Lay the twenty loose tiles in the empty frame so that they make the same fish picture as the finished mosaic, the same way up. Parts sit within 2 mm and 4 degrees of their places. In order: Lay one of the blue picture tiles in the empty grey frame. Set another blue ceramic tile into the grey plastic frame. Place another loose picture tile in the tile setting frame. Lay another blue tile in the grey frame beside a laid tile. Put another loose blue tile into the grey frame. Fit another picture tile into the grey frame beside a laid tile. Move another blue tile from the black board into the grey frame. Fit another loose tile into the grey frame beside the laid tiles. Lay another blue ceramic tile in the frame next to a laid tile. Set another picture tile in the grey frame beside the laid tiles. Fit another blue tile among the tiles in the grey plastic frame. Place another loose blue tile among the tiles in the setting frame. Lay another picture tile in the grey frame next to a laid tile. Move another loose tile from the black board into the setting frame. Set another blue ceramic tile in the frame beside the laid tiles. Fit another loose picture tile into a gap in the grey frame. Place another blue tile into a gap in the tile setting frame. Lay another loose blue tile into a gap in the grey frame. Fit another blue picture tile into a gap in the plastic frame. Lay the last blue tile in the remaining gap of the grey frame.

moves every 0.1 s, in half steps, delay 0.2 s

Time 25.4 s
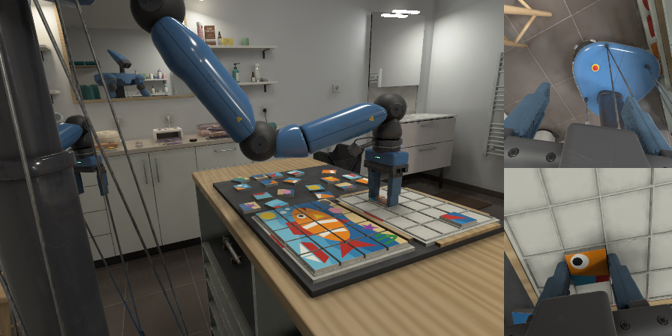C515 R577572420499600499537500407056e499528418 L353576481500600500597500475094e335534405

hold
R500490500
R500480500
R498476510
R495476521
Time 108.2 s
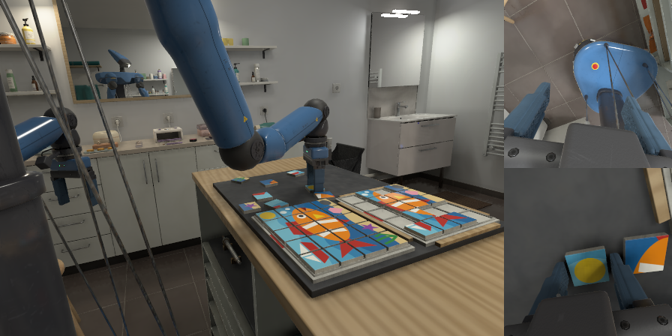C515 R541574457500600500510500401055e489528399 L370569436500600500597500475094e351526360

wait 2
R500498500
R500488500
R500478497
R506474489501498501500
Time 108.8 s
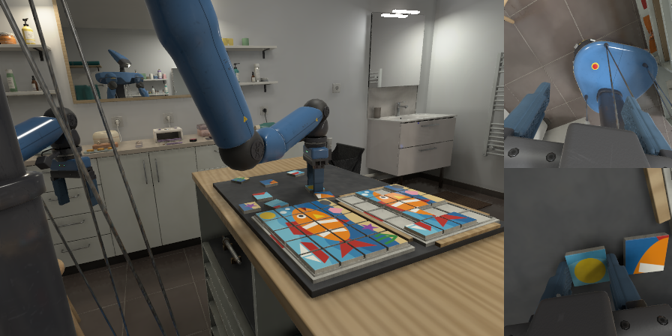C515 R541573457500600500510500401047e489528399 L370569436500600500597500475094e351527360

R514474477501494501500
R526476460503488503500
R538480441506484503500
R550484419507480502500
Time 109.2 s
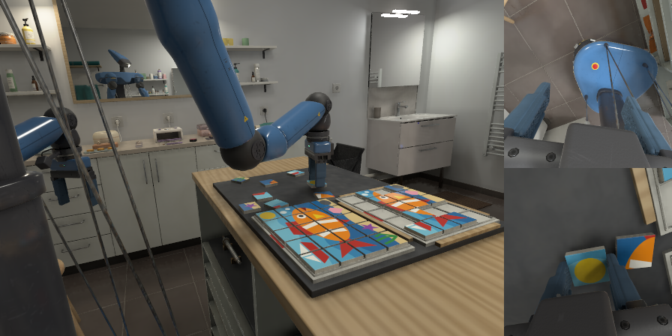C515 R543568454499600501514501401047e490528397 L370569436500600500597500475094e351527360

R556488407506476500500
R552496417504478502500
R539504437501484504500
R526508457500490506500
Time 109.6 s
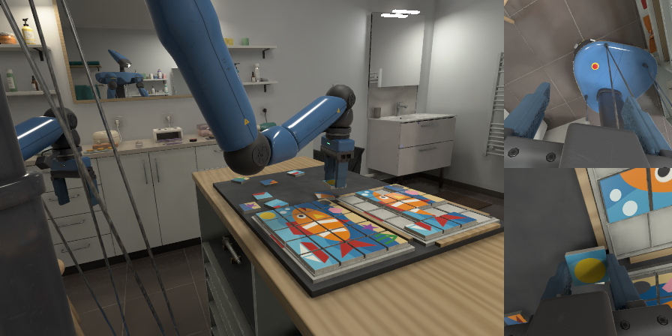C515 R555565436497600506529506405047e493529390 L370569436500600500597500475094e351527360

R515508475497494506500
R507504490497496503500
R503500497
hold
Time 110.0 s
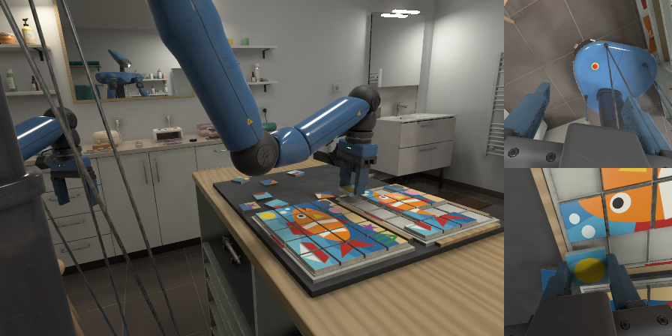C515 R560567428492600505536507407047e496528389 L370569436500600500597500475094e351526360

hold
R500510500
R500520500500500503500
R500520500
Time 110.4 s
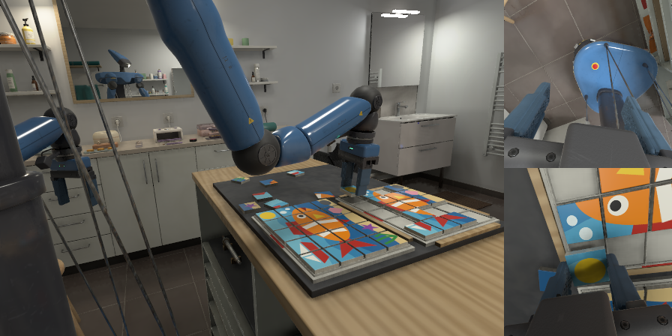C515 R560567428492600504536507407047e496528388 L370569436500600500597500475094e351526360

R503514500
R504508499
R504502496499500499500
R503504497495500488500
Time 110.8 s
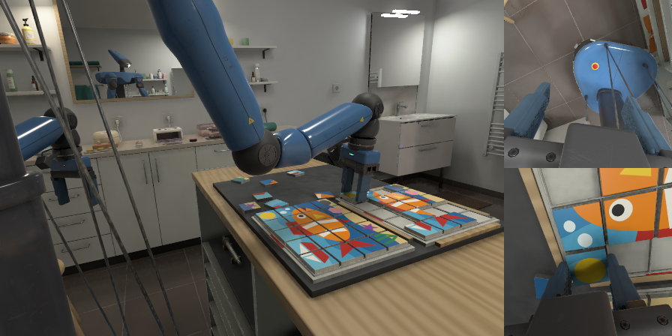C515 R560571428491599504536507407047e496528388 L370569436500600500597500475094e351526360

R503506500492500483510
R503506500493500487509
hold
hold
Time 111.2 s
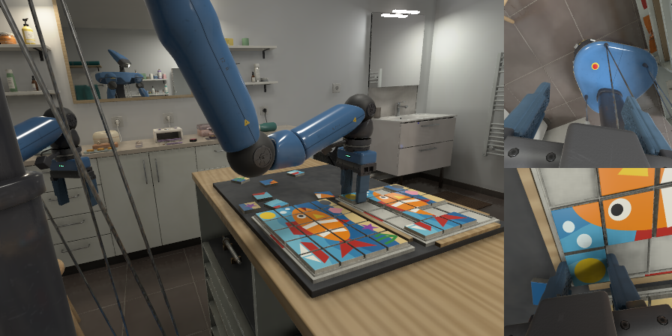C515 R560572427499600500536500407047e493529388 L369569436500600500597500475094e351526360

hold
hold
R497496500
R497488500
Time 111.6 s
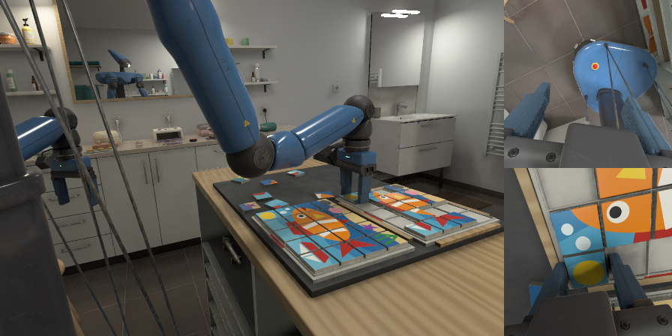C515 R561572427500600500536500407056e493529388 L370569436500600500597500475094e351527360

R497482503
R491478508500498500500
R481476515500496500500
R463478528501494499500
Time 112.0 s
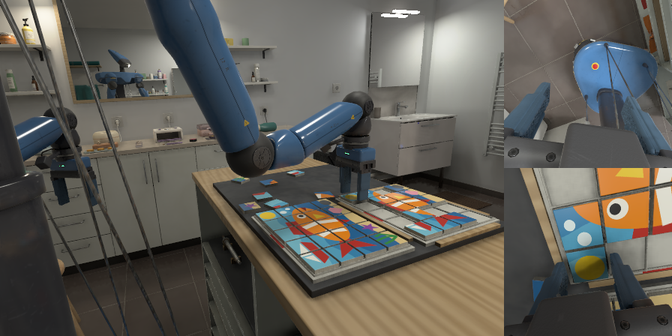C515 R560569428500600500537500407056e493529389 L370569436500600500597500475094e351527360

R447482543504490496500
R427488559504486496500
R412494570504484496500
R408498574503482497500
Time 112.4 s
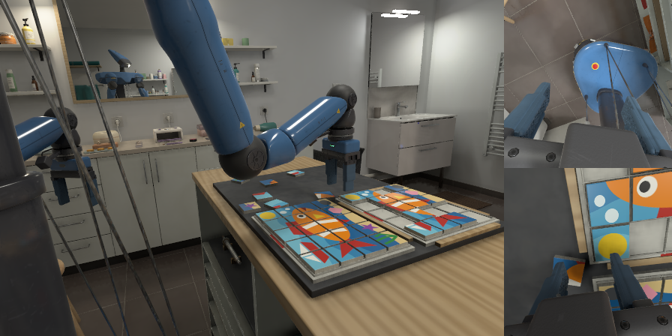C515 R548565437502600502544501410056e487531389 L370569436500600500597500475094e351527360

R408498577501482499500
R408500577501482501500
R406500575500482503500
R406500575500482503500
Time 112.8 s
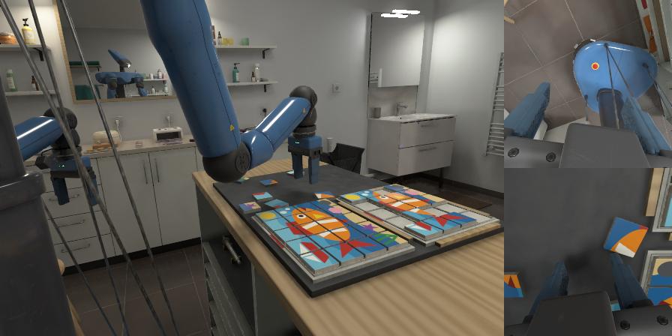C515 R528564454504600504556501417056e480532391 L370569436500600500597500475094e351527360

R406500578500482503500
R406500578498482504500
R408500577496482504500
R408504574496482504500
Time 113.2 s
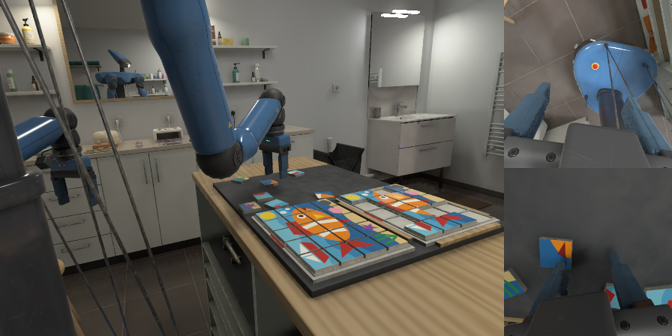C515 R507564470502600503566501425056e476531399 L370569436500600500597500475094e351527360

R414508571497484503500
R428510561499486501500
R443510547500488500500
R461508531501492501500
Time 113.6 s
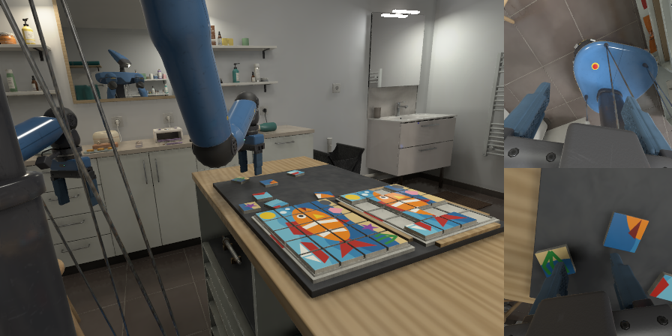C515 R488566485500600500575500434056e472527410 L370569436500600500597500475094e351526360

R477508519501496501500
R491504508
hold
hold
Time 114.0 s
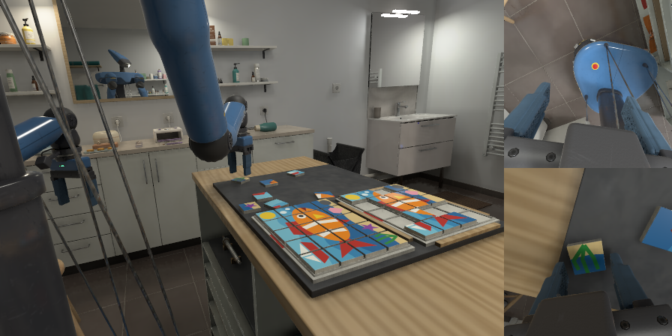C515 R482568490500600500578500437056e471525413 L370569436500600500597500475094e351526360

R500512500
R501524501
R500524500
R500518500
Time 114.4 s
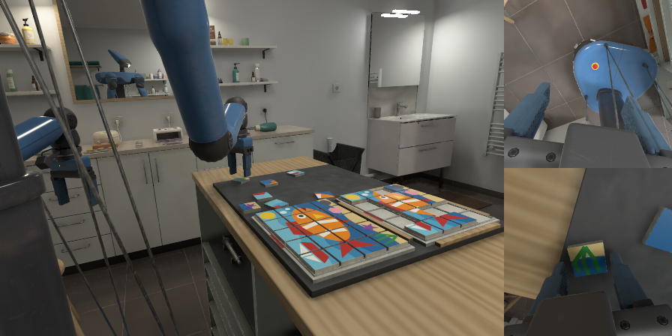C515 R482570490500600500578500437056e471526412 L370569436500600500597500475094e351527360

R500512500
R500508500500500500480
hold
hold
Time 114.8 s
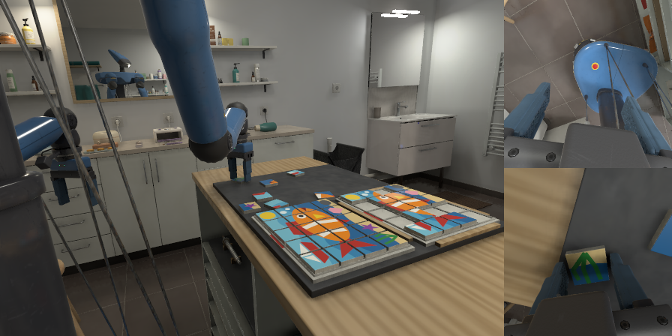C515 R482574490500600500578500437056e470526412 L370569436500600500597500475094e351526360

hold
hold
hold
R500498500
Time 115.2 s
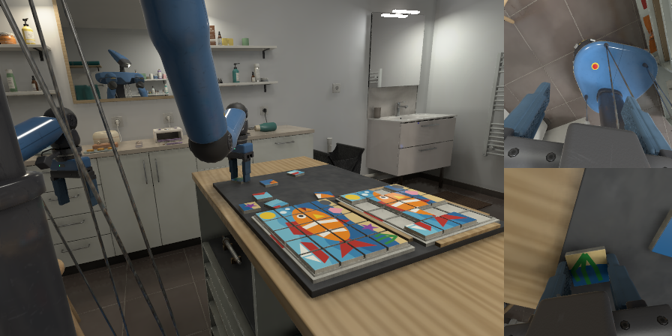C515 R482574490500600500578500437047e470526412 L370569436500600500597500475094e351527360

R500488500
R501478499
R510474493500502500500
R522472483
R539476469499504499500
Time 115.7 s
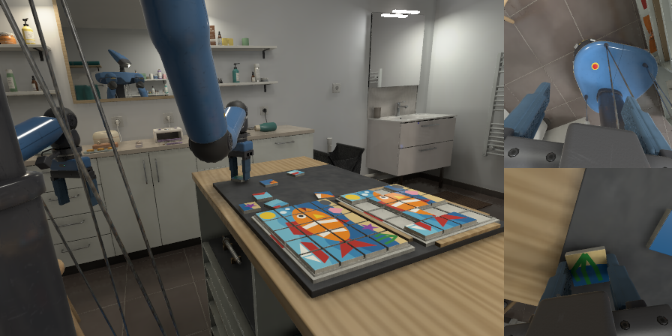C515 R482571490500600500578500437047e471526412 L370569436500600500597500475094e351527360

R560480456499508499500
R580486440500510497500
R596488428502510496500
R602492422502512496500
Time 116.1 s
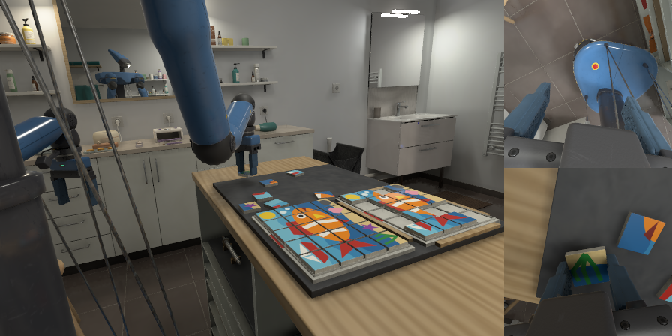C515 R493566482500600500575500433047e474528406 L370569436500600500597500475094e351527360

R605496422502512496500
R605498422502512496500
R604500424499512496500
R604502424497512497500
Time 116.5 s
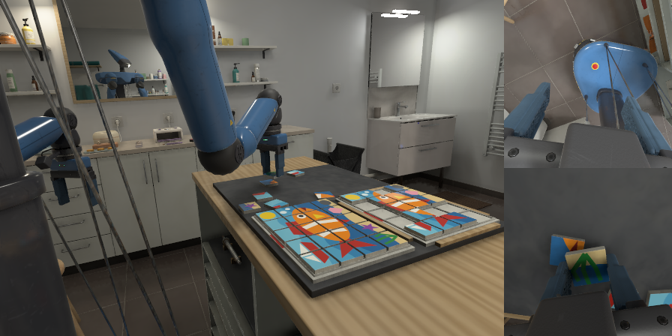C515 R516564466503600502569500427047e479531397 L370569436500600500597500475094e351527360

R605500422497512497500
R605500422496512498500
R605500422494512500500
R605500422496512498500
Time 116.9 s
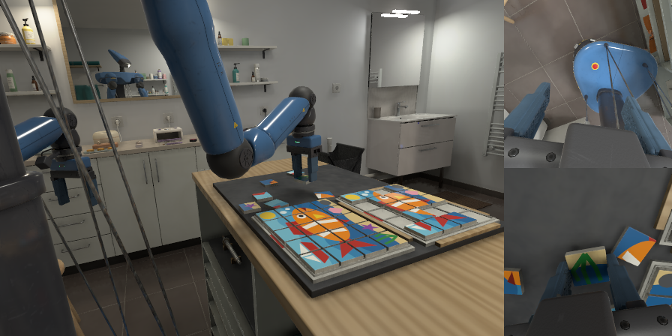C515 R539564449505600501562498421047e486530393 L370569436500600500597500475094e351526360

R605500422497512497500
R605498422497510497500
R605498422499510496500
R606500424499512496500
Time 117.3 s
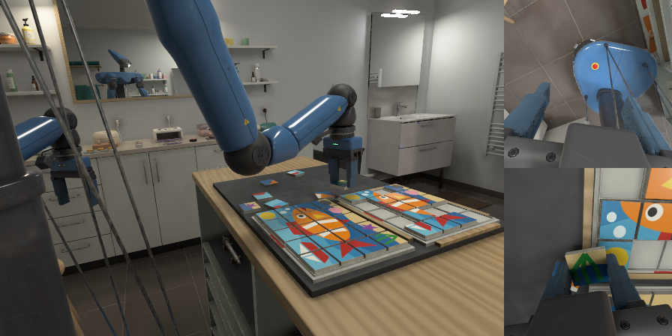C515 R562565432505600498554496416047e496527391 L370569436500600500597500475094e351526360

R606500424500512497500
R606498424500512497500
R605498422499512496500
R604498424499512496500
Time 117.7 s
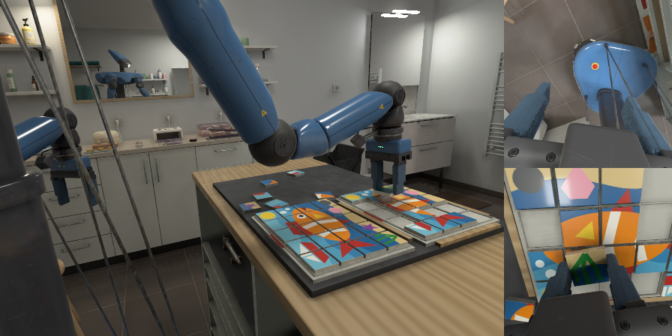C515 R585565415506600498547495412047e511521388 L370569436500600500597500475094e351526360

R599498428499510496500
R585502441499508496500
R566506453500508497500
R545508469500506497500
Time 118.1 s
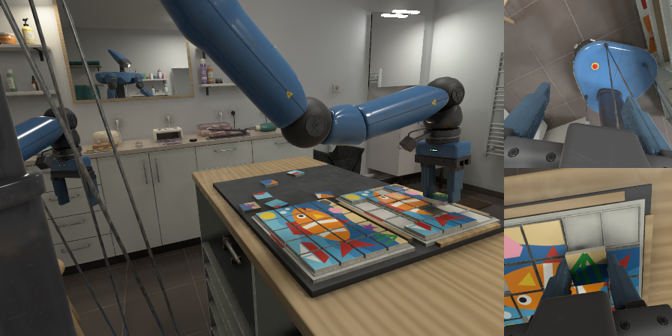C515 R607565399508600496539494408047e526510384 L370569436500600500597500475094e351526360

R526506484
R510504493
hold
R500498500
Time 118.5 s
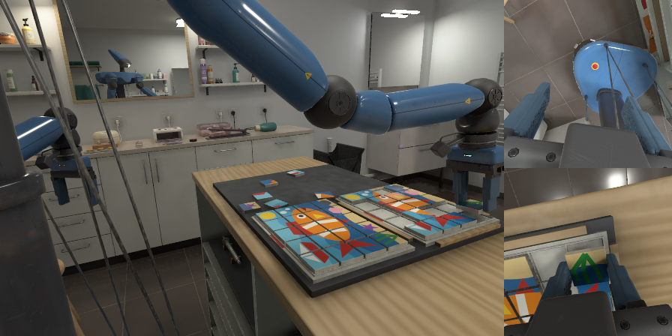C515 R616567393509600496536493407047e532505382 L370569436500600500597500475094e351526360

hold
R501500501
R500508503
R500516503
R500518503
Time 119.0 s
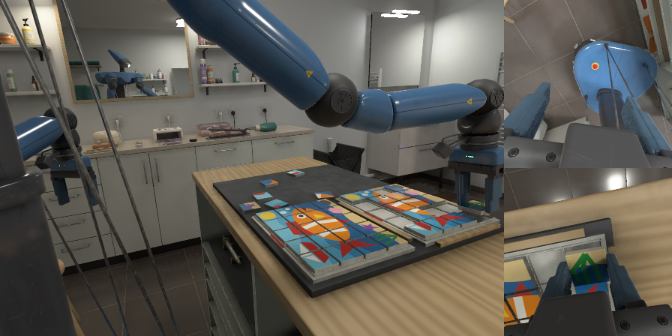C515 R616568393509600496536493407047e532505382 L370569436500600500597500475094e351526360

R500512503
R496506501
R493504501501500501500
R497506500504500510500
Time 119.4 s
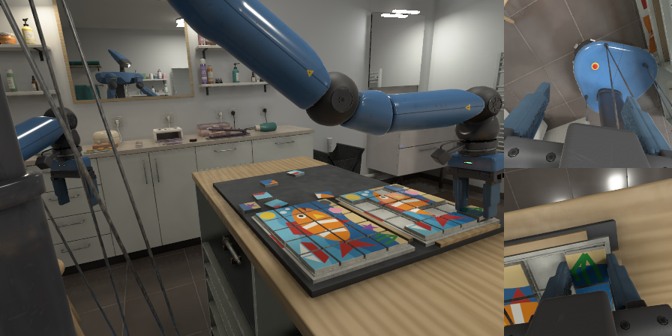C515 R616571393509600496536493407047e532505383 L370569436500600500597500475094e351526360

R500506500508500517510
R500506500507500513509
hold
hold
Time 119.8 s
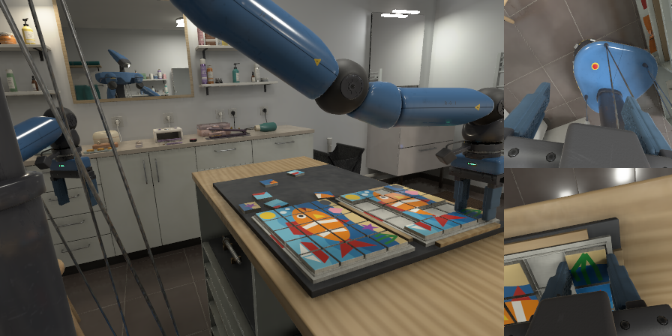C515 R615572393500600500536500407047e538498382 L370569436500600500597500475094e351526360

R500498500
R500488500
R499480501
R488476505500496500500
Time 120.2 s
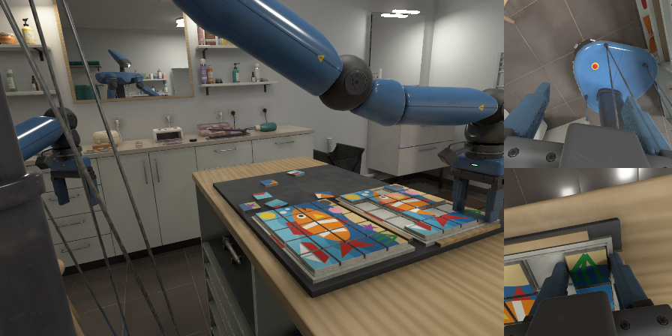C515 R615571394500600500536500407056e537498382 L370569436500600500597500475094e351527360

R477476510500490500500
R458480520500484500500
R438482530500478500500
R415488538499468501500
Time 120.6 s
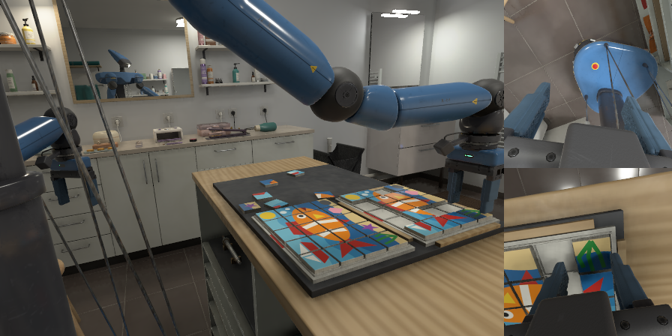C515 R610566396500600500543500410056e531506383 L370569436500600500597500475094e351527360

R398494545499462501500
R390498549500460500500
R389500551501458501500
R389502551500458500500
